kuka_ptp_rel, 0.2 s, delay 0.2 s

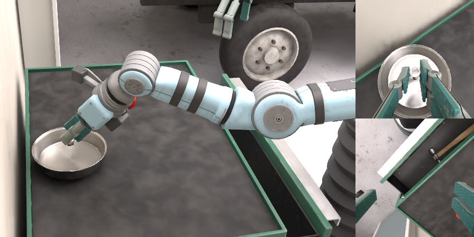R joints 98 -24 10 3 -107 24, 519 2 1148, 0 0 -100, 0 100 0, 120. L joints 65 29 38 -156 68 -18, 645 466 1041, 62 6 -78, 10 -99 1, 17. Torso joints 400. Camera 114 1056 1620, 37 -74 -56, -86 -50 8

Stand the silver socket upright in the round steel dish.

R: PTP_REL {A1 -0.17, A2 -0.01, A3 0.34, A4 -0.07, A5 -0.18, A6 0.00}
L: PTP_REL {A1 -0.43, A2 -0.08, A3 -1.10, A4 0.29, A5 -1.42, A6 -0.45}
L: GRIP(9.8)
